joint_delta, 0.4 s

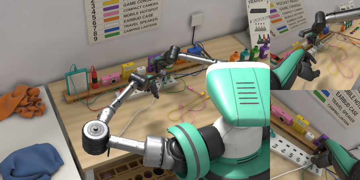R joints 95 14 -85 60 55 -65 52, 705 -34 87, 0 0 -100, 100 0 0, 0, tips 15 37 124, 16 56 125, 6 45 63, -10 42 56, -22 42 51. L joints 110 61 -95 117 89 -47 46, 500 83 171, -14 -39 -91, -94 35 0, 13, tips 15 -27 124, 15 -67 125, 6 -43 74, -10 -40 66, -22 -39 60. Torso joints 199. Base. Camera -596 688 1324, 67 -31 -67, -41 -91 1

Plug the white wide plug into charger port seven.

R499495497494495502501500t501509497i502490496m500500500r500500500l500500501 L499499500498503500499501t500500500i500500500m500500500r500501499l500500500 B500500500
